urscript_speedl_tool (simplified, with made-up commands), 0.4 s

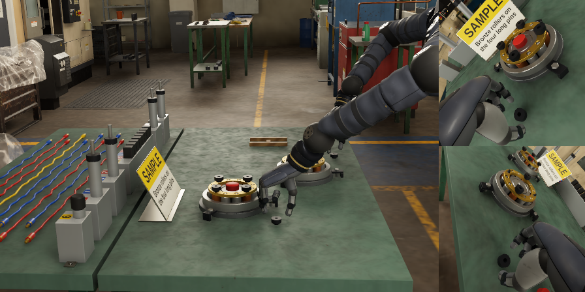R 375 548 1915, 0 100 0, -75 0 -66, 28, tips 15 17 124, 15 77 126, 6 43 74, -10 40 66, -21 39 59. L 126 548 1368, 0 100 0, 95 0 -31, 28, tips 15 -17 125, 15 -76 126, 7 -43 74, -9 -40 66, -21 -39 59. Base. Camera 1435, -1 27 96, 100 3 0

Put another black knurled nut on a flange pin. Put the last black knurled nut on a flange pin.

right: speedl(in_tool([0.000, 0.000, 0.020, 0.00, 0.00, 0.00]), a=5)
right: rq_move(201)
right: set_thumb([-0.001, 0.013, 0.000])
right: set_index([-0.001, -0.014, -0.002])
right: set_middle([0.000, 0.000, 0.000])
right: set_ring([0.000, 0.000, 0.000])
right: set_little([0.000, 0.000, 0.000])
left: speedl(in_tool([-0.001, -0.002, 0.020, 0.00, 0.00, 0.00]), a=5)
left: rq_move(205)
left: set_thumb([0.000, -0.018, 0.000])
left: set_index([0.000, 0.011, 0.000])
left: set_middle([0.000, 0.000, 0.000])
left: set_ring([0.000, 0.000, 0.000])
left: set_little([0.000, 0.000, 0.000])
set_base([0.000, 0.000, 0.000])
